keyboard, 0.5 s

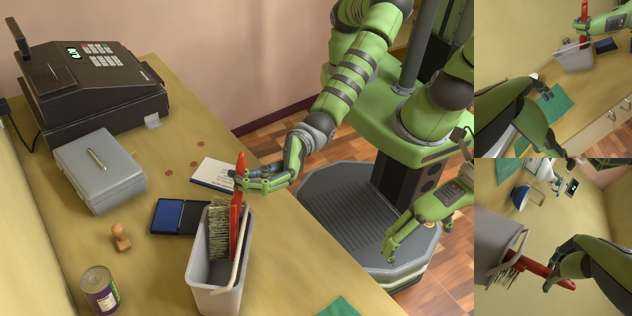R -12 626 601, -95 -7 -30, 30 -20 -93, 19, tips 16 26 147, 24 60 144, 6 60 145. L 322 676 478, 0 100 0, 91 0 41, 118, tips 15 27 141, 23 -110 144, 6 -110 144. Camera 868, -2 69 72, 100 2 0

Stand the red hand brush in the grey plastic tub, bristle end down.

R> f18 w2 x15 thumb -2 -1 1
